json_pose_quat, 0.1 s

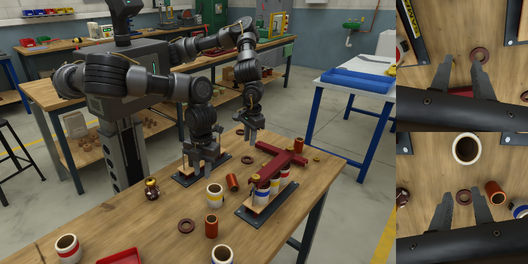R 562 -120 170, 0 0 -100, 99 17 0, 28. L 573 171 159, 0 0 -100, -90 43 0, 29. Base. Camera 981 -609 695, -57 65 -49, 76 65 -3
{"right": {"position": [0.562, -0.120, 0.170], "rotation": [0.002, -0.644, -0.765, -0.001], "gripper": 0.028}, "left": {"position": [0.573, 0.171, 0.159], "rotation": [0.001, 0.535, -0.845, 0.000], "gripper": 0.029}, "base": [0.000, 0.000, 0.000]}

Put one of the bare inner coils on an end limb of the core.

{"right": {"position": [0.561, -0.119, 0.170]}, "left": {"position": [0.572, 0.172, 0.159], "rotation": [0.001, 0.535, -0.845, 0.001]}, "base": [0.000, 0.000, 0.001]}
